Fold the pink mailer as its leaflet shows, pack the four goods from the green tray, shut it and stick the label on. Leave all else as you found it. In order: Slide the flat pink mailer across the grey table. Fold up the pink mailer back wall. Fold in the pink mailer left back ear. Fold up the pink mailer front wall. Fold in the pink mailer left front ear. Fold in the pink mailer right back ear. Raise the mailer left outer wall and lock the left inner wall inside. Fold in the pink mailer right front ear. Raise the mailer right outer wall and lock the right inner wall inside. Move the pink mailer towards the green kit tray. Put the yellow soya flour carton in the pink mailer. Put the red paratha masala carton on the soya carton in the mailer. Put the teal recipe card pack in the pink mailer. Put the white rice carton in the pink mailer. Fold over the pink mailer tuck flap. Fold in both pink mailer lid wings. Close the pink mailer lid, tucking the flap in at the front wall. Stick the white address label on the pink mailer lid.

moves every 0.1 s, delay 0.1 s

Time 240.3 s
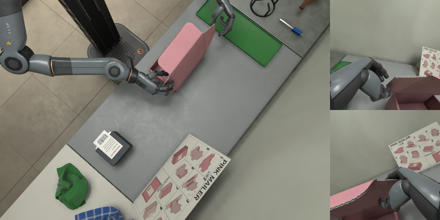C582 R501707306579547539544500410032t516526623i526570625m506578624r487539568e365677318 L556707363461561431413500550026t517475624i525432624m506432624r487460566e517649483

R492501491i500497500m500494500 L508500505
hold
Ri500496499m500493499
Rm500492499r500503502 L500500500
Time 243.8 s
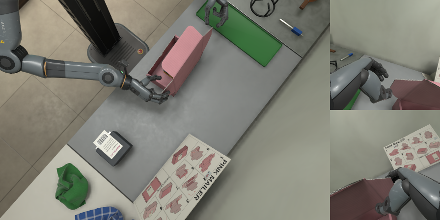C582 R495708299580547536541500409059t517512623i527584624m506591624r487540564e360675318 L550704370483562423402500522031t516477623i526430624m506429624r487460566e509654495

R497500492500503500500t500501500i500497500m500496500r500500504
R495499495500503500500t500502500i500496500m500492500
R495499497500503500500t500499500i500499500m500496500
R495499496500503500500t500504500i500498500m500499500r500501500
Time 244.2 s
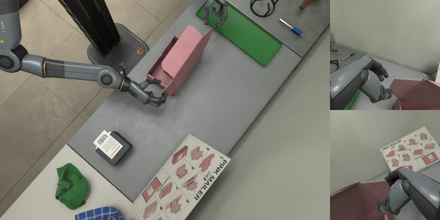C582 R493708296582547533537500407052t517514623i527580624m506585624r487540566e359676319 L550704370483562423402500522031t516477623i526430624m506429624r487460566e508654495

R495499496500503500500t500501500i500498500m500499500r500500501
R495499497500502500500t500503500i500496500m500495500r500499500
R497500498r500499501
Rm500495500
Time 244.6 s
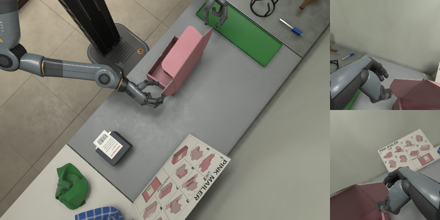C582 R491708294583547530534500406047t517516623i526577624m506582624r487540567e358676321 L550704370483562423402500522031t516477623i526430624m506429624r487460566e508654495

Rm500495500
Rm500500501
Rt500504500i500498500m500499500r500500498
Rm500501500r500500497 Le497505501
Rt500505500i500497500m500498500 Le494510501
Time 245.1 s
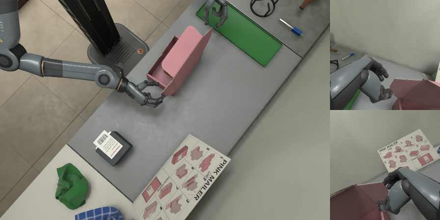C582 R491708294583547530534500406043t517518623i526576625m506578625r487540567e357676321 L550704370483562423402500522031t516477623i526430624m506429624r487460566e508654495

Rt499498500i500500501m500498500r500500501
Ri500501500
hold
Rt500498500
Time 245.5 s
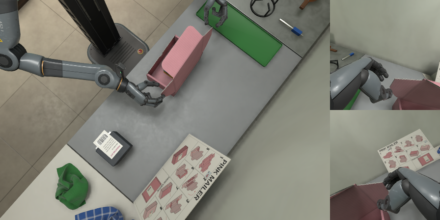C582 R491708294583547530534500406040t517519623i526576625m506577625r487540566e357676321 L550704370483562423402500522031t516477623i526430624m506429624r487460566e507657495

hold
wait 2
Re500505504
Re500509508
Re500511510
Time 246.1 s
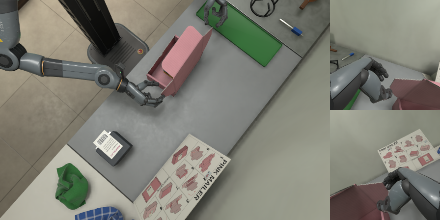C582 R491708294583547530534500406042t517518623i526576625m506576624r487540566e357677321 L550704370483562423402500522031t516477623i526430624m506429624r487460566e507657495

R500500500500501500500
hold
R500499500
hold
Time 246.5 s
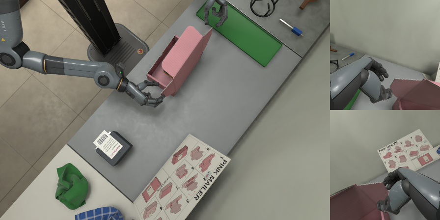C582 R491708294583547530534500406042t517518623i526576625m506576624r487540566e358680324 L550704370483562423402500522031t516477623i526430624m506429624r487460566e507657495

hold
L499500500500499500500i500499500
R502500500t500502500i500499500m500499500 L498502495500497500500t501497500i500500501m500501500
R505500499t500507499i500497499m500497499r500501499 L496504489500495501500t501493499i500502500m500503499r500500498
R506500498r500500497 L495505486500495501500t500499500i500499500m500501500r500500501
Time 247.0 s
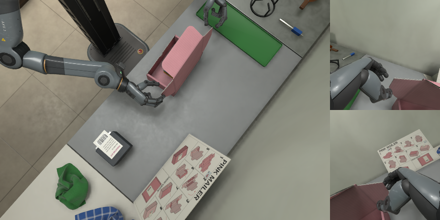C582 R492708294583547529533500406042t517518623i526576625m506576624r487540566e358680324 L550704369485562423402500520031t517477623i526429624m506429624r487460566e507658495

R507500498i500498500 L495505486500495500500t500495499i500503499m500503499r500500499
R506500499500501500500t500503500i500498500m500497500r500500497 L495505486500494500500t500502501i500501500m500501501r500500501
R506499500t500502500 L494505487500494500500t500499500i500502500m500501500
Rt500502500i500498500r500501499 L496503493t500494499i500503500m500502500r500500498
